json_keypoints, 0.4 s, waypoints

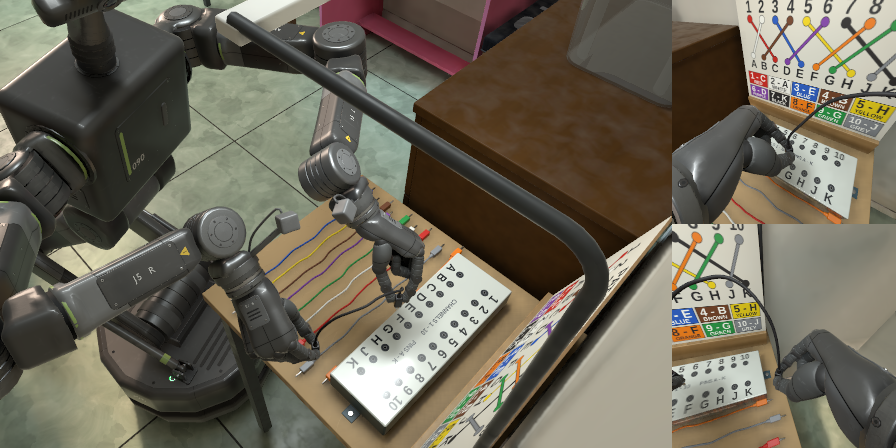R 543 -235 165, 42 28 -86, 55 -83 0, 0, tips 15 37 124, 16 59 126, 6 45 62, -10 42 56, -22 42 51. L 631 -104 167, 21 -47 -86, -91 -41 0, 0, tips 15 -38 124, 16 -59 126, 7 -45 63, -10 -43 56, -22 -41 51. Base. Camera 714 -543 900, -24 57 -79, 92 39 0
{"right": {"points": [492.5, -267.8, 268.8, 537.5, -226.4, 165.0, 548.6, -243.2, 165.1], "thumb": [15.3, 36.9, 124.0], "index": [15.9, 59.1, 125.8], "middle": [6.5, 44.9, 62.4], "ring": [-10.4, 42.2, 56.0], "little": [-22.0, 41.9, 50.6]}, "left": {"points": [606.2, -47.2, 269.6, 622.3, -108.1, 167.0, 640.6, -99.9, 167.0], "thumb": [15.5, -37.7, 124.4], "index": [15.6, -59.2, 125.8], "middle": [6.9, -45.2, 62.6], "ring": [-9.8, -42.7, 55.7], "little": [-21.9, -41.3, 51.1]}, "base": [0.0, 0.0, 0.000]}

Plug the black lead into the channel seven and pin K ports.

{"right": {"points": [493.7, -269.8, 269.0, 541.2, -227.4, 166.8, 552.1, -244.2, 166.9], "thumb": [16.9, 45.9, 121.1], "index": [17.6, 49.0, 122.6], "middle": [6.5, 44.9, 62.2], "ring": [-10.6, 42.4, 55.9], "little": [-21.6, 41.9, 50.4]}, "left": {"points": [662.9, -70.9, 226.2, 680.0, -131.9, 123.9, 698.2, -123.6, 123.9], "thumb": [17.5, -57.9, 116.3], "index": [19.6, -38.2, 116.9], "middle": [6.8, -44.7, 63.0], "ring": [-10.2, -42.2, 56.0], "little": [-21.5, -41.3, 51.2]}}
